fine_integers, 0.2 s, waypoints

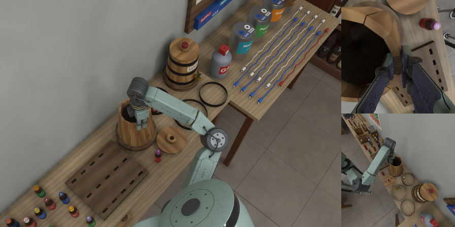R 659 17 189, -8 0 -100, -99 -9 8, 10. Base. Camera -23 193 1496, 46 -21 -86, -33 -94 6
65855,1660,18879,22799,-20833,-884,951,0,0,0

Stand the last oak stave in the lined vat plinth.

65837,1653,18782,22822,-20852,-864,2672,4,-19,0
